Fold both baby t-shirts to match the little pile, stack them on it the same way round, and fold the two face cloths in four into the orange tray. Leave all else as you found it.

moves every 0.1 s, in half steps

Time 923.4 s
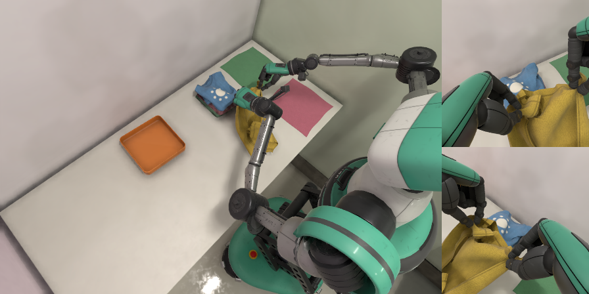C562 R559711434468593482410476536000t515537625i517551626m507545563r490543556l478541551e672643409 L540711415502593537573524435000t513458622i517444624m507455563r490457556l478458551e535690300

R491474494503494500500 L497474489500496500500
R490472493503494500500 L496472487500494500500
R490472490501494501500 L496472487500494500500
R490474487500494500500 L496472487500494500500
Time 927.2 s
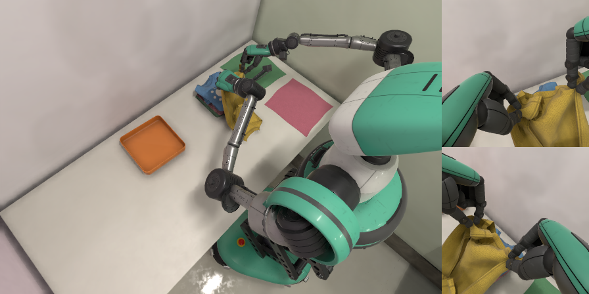C562 R539702447469593481408476530000t515537625i517552626m507545563r490543556l478541551e655641424 L520701427500593537576524440000t513458622i517444624m507455563r490457556l478458551e517688315

R476510513 L476510510501498501500
R475510515501500501500 L478512512
R475510515 L475512512
R476514513 L476512513501500501500
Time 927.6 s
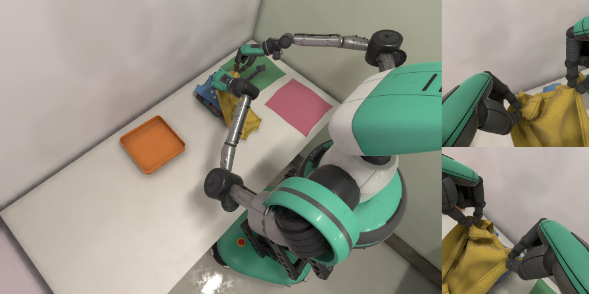C562 R533704449469593481408475530000t515537625i517552626m507545563r490543556l478541551e649642426 L515704429499593538577525441000t513458622i517444624m507455563r490457556l478458551e516688315

R476514513 L476514513
R476514513501498501500 L476516513
R479514513 L478516512
R479518513 L478516512
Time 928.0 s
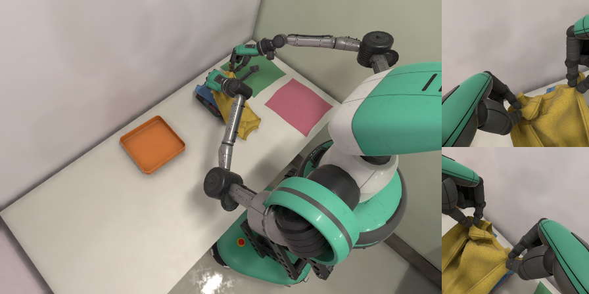C562 R529707452468593481408474529000t515537625i517552626m507545563r490543556l478541551e643645427 L511708432499592538576525441000t513458622i517444624m507455563r490457556l478458551e516687316

R479518513500502500500 L479516513501500501500
R482520513 L479518513
R482518513 L480520512
R483522512 L480520512
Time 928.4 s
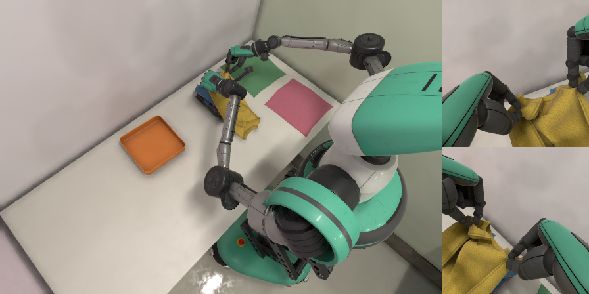C562 R525712454468593481408475529000t515537625i517552626m507545563r490543556l478541551e638648428 L506711435498592538576526441000t513458622i517444624m507455563r490457556l478458551e516687317

R483520512501502501500 L483520512
R487520510 L486520512
R490516507 L490516507500502500500
R493512504 L492512506
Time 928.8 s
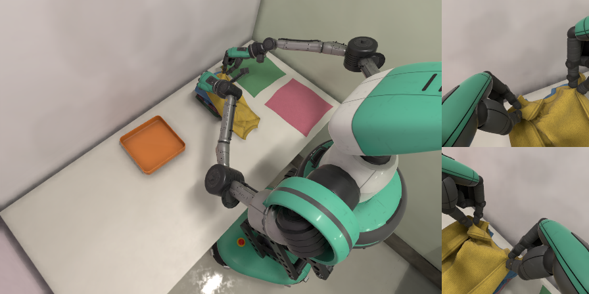C562 R522715456468593481408474530000t515537625i517552626m507545563r490543556l478541551e634651427 L504715437499592538576526440000t513458622i517444624m507455563r490457556l478458551e517686318

R496506504
hold
hold
hold
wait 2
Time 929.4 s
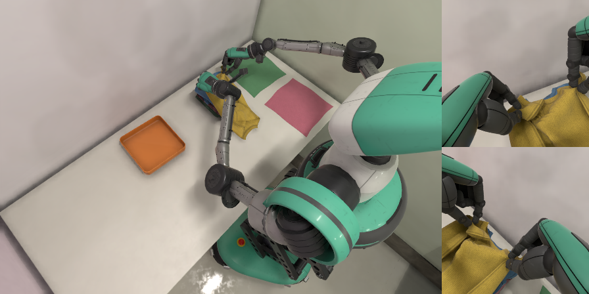C562 R521716457468593481408474530000t515537625i517552626m507545563r490543556l478541551e633652427 L503716437499592538576526440000t513458622i517444624m507455563r490457556l478458551e517686318

R499502499500500497500 L499502501
R496504499 L496506501499500499500
R494508500500502497500e486492503 L493510504497500497500
R493510502499502496500 L492512503497500497500
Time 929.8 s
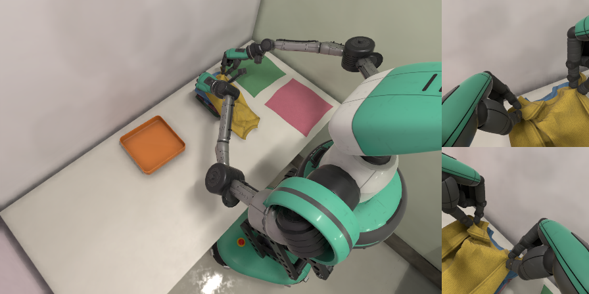C562 R521717457469593482408476531000t515537625i517552626m507545563r490543556l478541551e631652427 L502718437500593537576524440000t513458622i517444624m507455563r490457556l478458551e517686319

R492512503499502496500 L493514504497502497500
R493516499497500494500 L494516503496502496500e496492504
R496518499498500493500 L496516504497500494500
R496518499498502493500 L496516501496500493500
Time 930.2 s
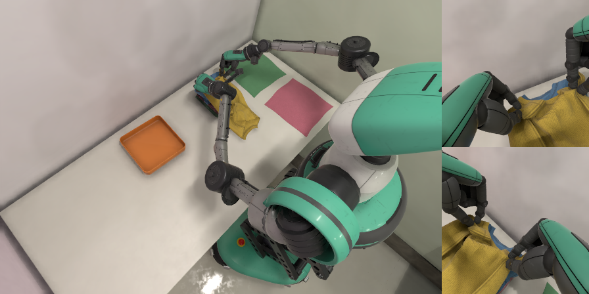C562 R520721457473594480407480531000t515537625i517551626m507545563r490543556l478541551e628652427 L501721438503594535576520439000t513458622i517444624m507455563r490457556l478458551e516684320

R496516499497502492500 L500516500496500493500
R497514500497500492500 L500514500494500494500
R499510499498500493500 L500512500496500496500
R499508499499500496500 L497508500496500496500
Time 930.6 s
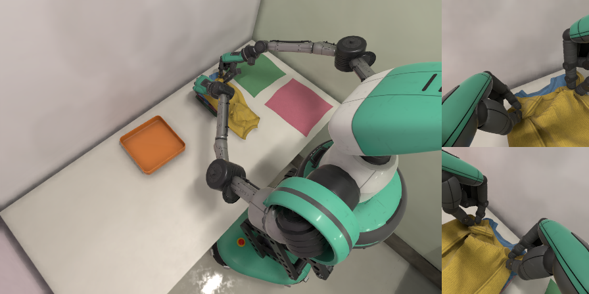C562 R519724456478595479406486532000t515537625i517552626m507545563r490543556l478541551e625652427 L501724438507595532577515438000t513458622i517444624m507455563r490457556l478458551e517684321

R499504499 L500504500
hold
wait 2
Rt504530486i506471485m500500501l500500501 Lt505478490i504523489m500500501l500500501
Rt502514494i502489495m500499505r500500503l501499503 Lt504493497i501509496m499499503r500500503l501502502
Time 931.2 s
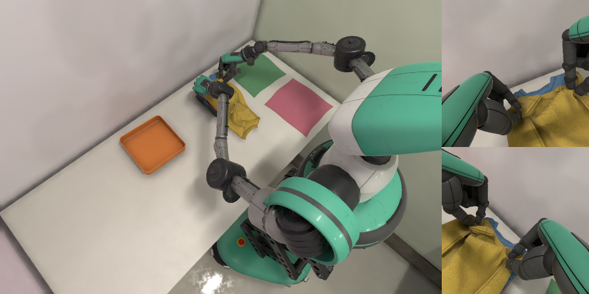C562 R519724456479595478406486532000t515537625i517552626m507545563r490543556l478541551e624652427 L501724438508595531577514438000t512458622i516444624m507455563r490457556l478458551e517683322

Rt500494499i499510500m500501507r500496506l501498507 Lt503511501i499492500m499501508r500502508l501503505
Rt500487500i498519501m500499509r501496507l500499505 Lt503518502i499486501m499501510r500502508l501502507
Rt500484500i499520499m500499507r500498506l500499503 Lt502520502i498484501r500501504l500501506
Rt500489500i499513499r500500504l500500502 Lt500512501i499490501m500501504r500500502
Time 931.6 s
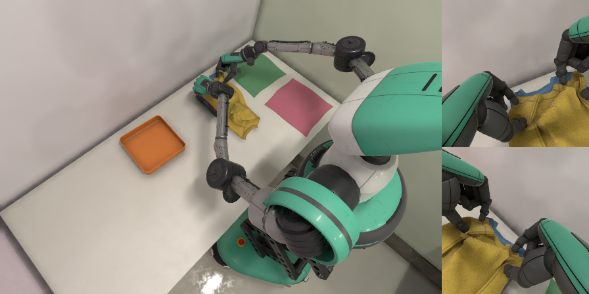C562 R519724456479595478406486532017t515525625i515569626m507544573r490540564l478540557e624652427 L501724438508595531577514438017t515475624i515431625m506456573r490459564l479461558e517683322

Rt500496500i500503499r500500502 Lt500504500i500497500m500500502r500500502
Rr500500502
Rt500501500l500500501 Lt500499500i500501500
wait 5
R501494501 L499494499
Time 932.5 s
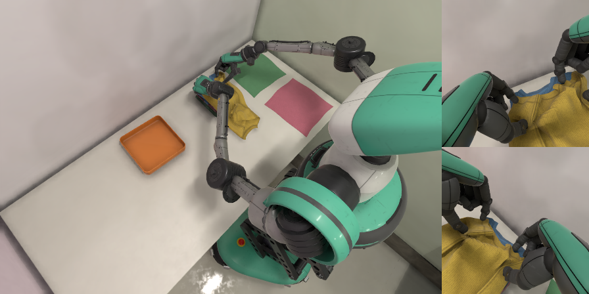C562 R519724456479595478406486532018t515524624i515570625m507544574r490540566l478540559e624652427 L501724438508595531577514438018t515476624i515430625m506456574r490459566l478461559e517683322

R503484500 L499484496
R507472498500502500500 L500472492500502500500
R514464494500506500500 L503464486499508501500
R524458490501512499500l501499501 L508460474499512501500
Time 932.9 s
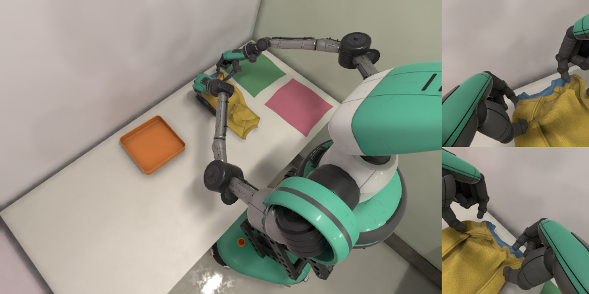C562 R521719456478595479407486535018t515524624i515570625m507544574r490540566l478540559e627648428 L501719436508595530575514435018t515476624i515430625m506456574r490459566l478461559e516683320

R534456480501514499500 L516456463497516503500
R541462472501514499500e550438501 L522464454497516503500
R542474468500512500500e544448498 L526476453496516501500
R542488465499510499500e544470495 L529492453496514499500
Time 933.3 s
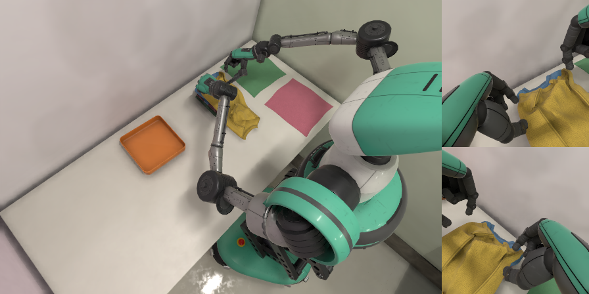C562 R529712451477596483411486544018t515524624i515570625m507544574r490540567l479539560e636637428 L506712427510596528567514428018t515476624i515430625m506456574r490459566l478461559e511685313

R543500464497510494500e545490494 L529500456494512497500
R543506464496508493500e544494492 L530508454494510497500e485512466
R545510462497506494500 L532510453494508497500e487510465
R545512460497506494500 L535510450494508497500
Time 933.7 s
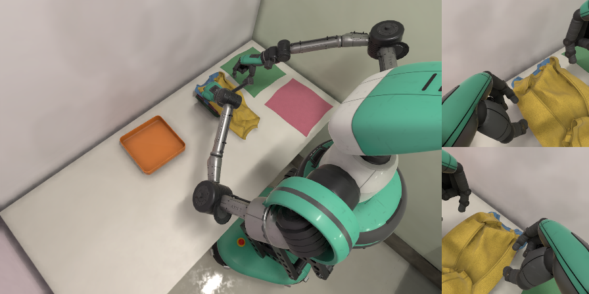C562 R539713444479596483413490549018t515524624i515570625m507544574r490540567l479539560e646635427 L513713418513596524563511423018t515476624i515430625m506456574r490459566l478461559e508688305

R546514458497506494500 L536514448493508496500
R543514458496506493500 L536516451493508496500
R542516460497506494500 L536516457494508497500
R539518460498506493500 L536518460494506497500
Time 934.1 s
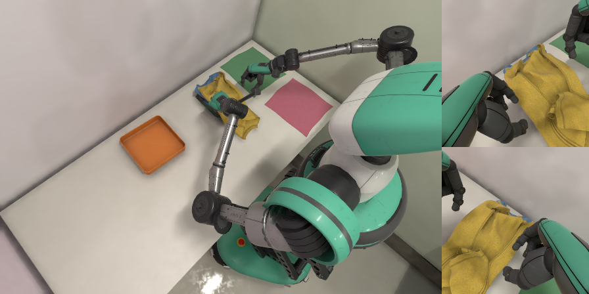C562 R548716436482597483415494553018t515524624i515570625m507544574r490540567l479539560e654637425 L521717408516597519559507419018t515476624i515430625m506456574r490459566l478461559e508691298

R536522460498504493500 L536520460494504497500
R533524460497504494500 L538522461496502496500
R533528460497504494500 L538526464496500496500
R532530461 L536528468
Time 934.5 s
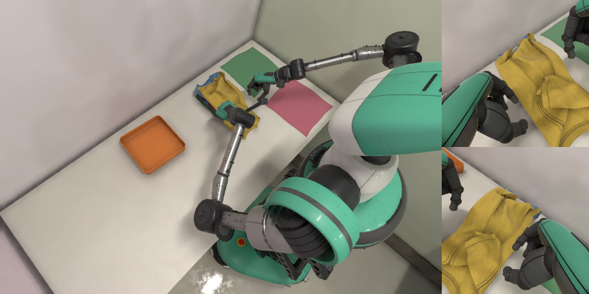C562 R555721428485597482417498556018t515524624i515570625m507544574r490540567l479539560e660640422 L528722401519597516558503419018t515476624i515430625m506456574r490459566l478461559e509695293

R528528466499502496500 L535528473496500499500
R524526470 L528524477
R518520476499502496500 L522520483497500497500e501504490
R511514483 L515514487
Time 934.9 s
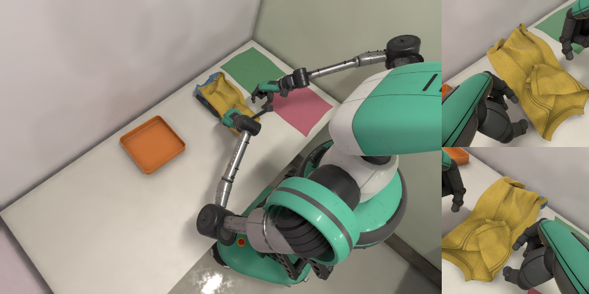C562 R560726423487597482418500557018t515524624i515570625m507544574r490540567l479539560e663642421 L534726396520597515558500419018t515476624i515430625m506456574r490459566l478461559e511697290

hold
L501502499
R500500500
hold
R500504500 L503502500
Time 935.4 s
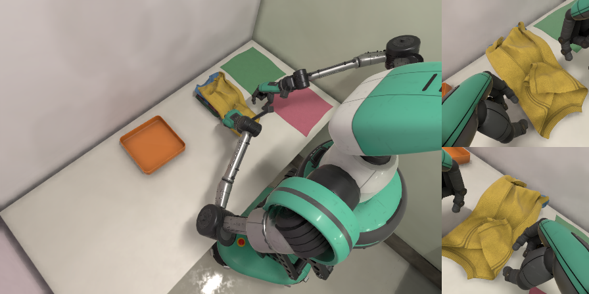C562 R560727422488597482418500557018t515524624i515570625m507544574r490540567l479539560e664642421 L535727396520597515558500419018t515476624i515430625m506456574r490459566l478461559e511697289

R497510497 L507510501
R494518494 L513518504499500501500
R494526494 L514524505
R494532494e479504510 L517528505
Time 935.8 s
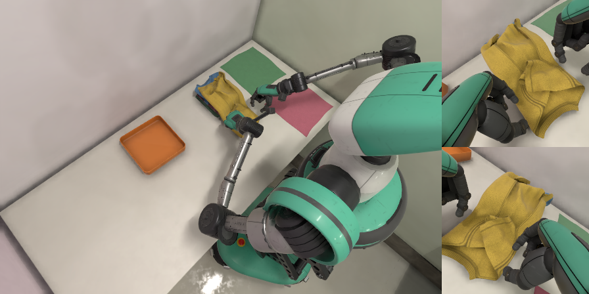C562 R559731421488597481418500557018t515524624i515570625m507544574r490540567l479539560e661643422 L537731397519597514558500419018t515476624i515430625m506456574r490459566l478461559e513698290

R494536494 L516536504
R494536494 L513538504500502500500
R496536496 L509536503
R496532496 L506528503
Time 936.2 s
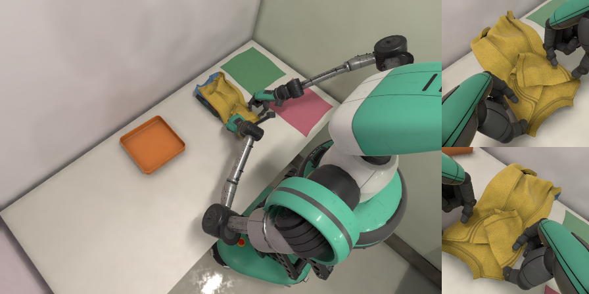C562 R558738420487597481418500557018t515524624i515570625m507544574r490540567l479539560e657645423 L539738398520597514558500418018t515476624i515430625m506456574r490459566l478461559e516700290

R499526499 L504524501
R499516499 L503516500
L501508499
Rt500501500
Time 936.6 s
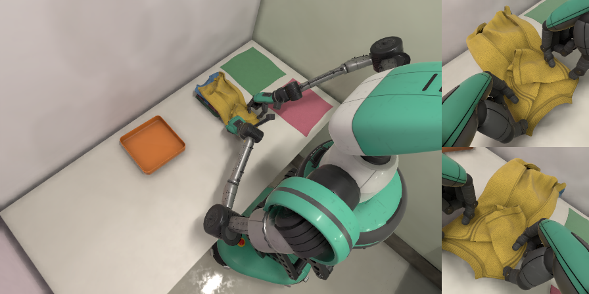C562 R558741420487597481418500557018t515524624i515570625m507544574r490540567l479539560e655647424 L540741398519597514557500418018t515476624i515430625m506456574r490459566l478461559e517700290

Rt500505499i500496499m500500499r500501498l500501499 Lt500496499i500504499m500500499r500500499
Rt501507499i501494499m500500497r500500497l501500497 Lt500491498i500508498m500500497r500500497l501499498
R500502500t500506499 L500500500i501509498
R500504500t500496501i500502501m500500502r500500501l500500501 L500502500t500494499m500500497r500500497l501499497
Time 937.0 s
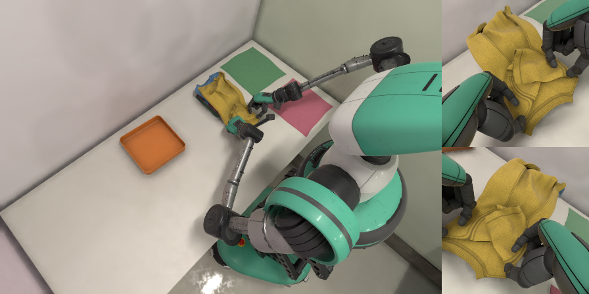C562 R558742420487597481418500557010t516530623i516565624m507543571r490540564l479539557e655647424 L540741398519597514558500418006t515468622i516437623m506456571r490459563l479460557e517700290

R499506499i499504501m500500502l500500502 L501506501t500499500i500502500m500500497r500500497
R500498500i499504501 L500498500i500499501m500500497l500500498
Rm500500501 Lt500500501i499499501m500500497r500500497l500500498
Li500501500m500500497l500500498
